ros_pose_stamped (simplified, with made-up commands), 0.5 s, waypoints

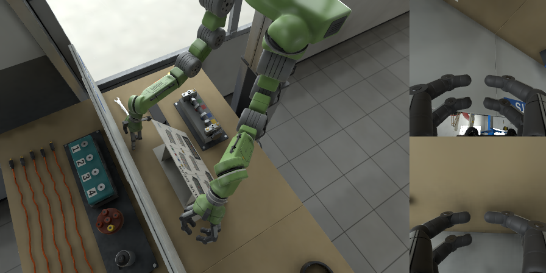R 632 -89 16, 36 -6 -93, 0 100 -7, 18, tips 19 -17 131, 18 17 130, -18 77 146, -18 -17 131. L 583 520 328, 60 28 -75, -50 86 -7, 17, tips 19 17 131, 18 -17 131, -18 -16 130, -18 17 131. Base. Camera 612 582 1119, -25 -38 -89, -87 50 3
right_pose: {position: {x: 0.6321, y: -0.0889, z: 0.0155}, orientation: {x: -0.007, y: 0.982, z: -0.033, w: 0.185}}
right_gripper: {position: 0.0177}
right_thumb: {thumb_x: 0.0186, thumb_y: -0.0171, thumb_z: 0.1309}
right_index: {index_x: 0.0184, index_y: 0.0167, index_z: 0.1303}
right_middle: {middle_x: -0.0184, middle_y: 0.0769, middle_z: 0.1457}
right_ring: {ring_x: -0.0184, ring_y: -0.0166, ring_z: 0.1306}
left_pose: {position: {x: 0.5830, y: 0.5203, z: 0.3283}, orientation: {x: -0.255, y: 0.899, z: 0.058, w: 0.351}}
left_gripper: {position: 0.0174}
left_thumb: {thumb_x: 0.0187, thumb_y: 0.0165, thumb_z: 0.1308}
left_index: {index_x: 0.0184, index_y: -0.0169, index_z: 0.1309}
left_middle: {middle_x: -0.0184, middle_y: -0.0163, middle_z: 0.1305}
left_ring: {ring_x: -0.0184, ring_y: 0.0165, ring_z: 0.1306}
base: {forward: 0.0000, left: 0.0000, turn_left: 0.000}

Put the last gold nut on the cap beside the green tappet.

right_pose: {position: {x: 0.6010, y: -0.1241, z: 0.0150}, orientation: {x: -0.007, y: 0.982, z: -0.035, w: 0.184}}
right_gripper: {position: 0.0179}
right_thumb: {thumb_x: 0.0188, thumb_y: -0.0164, thumb_z: 0.1306}
right_index: {index_x: 0.0184, index_y: 0.0169, index_z: 0.1304}
right_middle: {middle_x: -0.0184, middle_y: 0.0744, middle_z: 0.1469}
right_ring: {ring_x: -0.0184, ring_y: -0.0165, ring_z: 0.1305}
left_pose: {position: {x: 0.5829, y: 0.5201, z: 0.3285}, orientation: {x: -0.255, y: 0.899, z: 0.058, w: 0.351}}
left_gripper: {position: 0.0179}
left_index: {index_x: 0.0184, index_y: -0.0172, index_z: 0.1308}
left_middle: {middle_x: -0.0184, middle_y: -0.0161, middle_z: 0.1305}
left_ring: {ring_x: -0.0184, ring_y: 0.0163, ring_z: 0.1307}
